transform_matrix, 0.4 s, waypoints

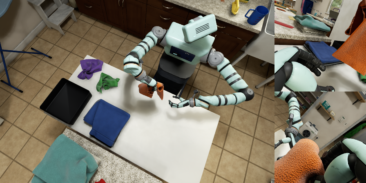R 570 -62 1191, 2 24 -97, 8 97 24, 6, tips 10 21 104, 18 39 104, 3 40 106. L 500 75 1002, -23 -88 -41, -97 25 0, 31, tips 12 -17 104, 18 -62 105, 3 -61 105. Base. Camera 927 10 2014, -34 -16 -93, -45 89 1
right matrix: -0.996 0.084 0.020 0.570 0.086 0.968 0.237 -0.062 0.001 0.238 -0.971 1.191; gripper: 0.006; thumb: 0.010 0.021 0.104; index: 0.018 0.039 0.104; middle: 0.003 0.040 0.106
left matrix: -0.107 -0.968 -0.226 0.500 -0.397 0.250 -0.883 0.075 0.912 -0.005 -0.411 1.002; gripper: 0.031; thumb: 0.012 -0.017 0.104; index: 0.018 -0.062 0.105; middle: 0.003 -0.061 0.105
base: 0.000 0.000 0.000

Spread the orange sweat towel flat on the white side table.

right matrix: -0.997 -0.077 -0.017 0.577 -0.079 0.968 0.236 -0.059 -0.002 0.237 -0.972 1.191; gripper: 0.000; thumb: 0.018 0.062 0.084; index: 0.013 0.014 0.088; middle: 0.005 0.025 0.097
left matrix: -0.107 -0.968 -0.226 0.501 -0.397 0.250 -0.883 0.075 0.912 -0.005 -0.411 1.001; gripper: 0.032; index: 0.018 -0.061 0.105; middle: 0.003 -0.062 0.106
base: 0.000 0.001 0.000
